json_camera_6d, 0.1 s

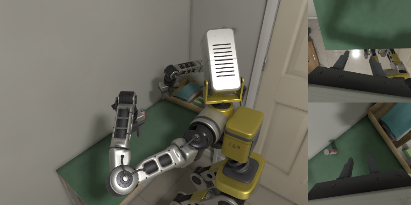R 77 -42 1358, -9 61 79, 91 -28 32, 39. L -97 153 936, 1 79 61, 83 -35 43, 61. Base. Camera 886, -6 -83 -56
{"right": {"position": [0.077, -0.042, 1.358], "rotation": [-0.416, -0.740, 0.529, 0.905, -0.282, 0.318], "gripper": 0.039}, "left": {"position": [-0.097, 0.153, 0.936], "rotation": [-0.556, -0.505, 0.660, 0.831, -0.350, 0.432], "gripper": 0.061}, "base": [0.000, 0.000, 0.000]}

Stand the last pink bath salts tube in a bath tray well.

{"right": {"position": [0.036, -0.027, 1.344], "rotation": [-0.535, -0.699, 0.475, 0.833, -0.344, 0.432], "gripper": 0.039}, "left": {"position": [-0.097, 0.152, 0.936], "rotation": [-0.556, -0.505, 0.660, 0.831, -0.350, 0.432], "gripper": 0.061}, "base": [0.000, 0.000, 0.000]}
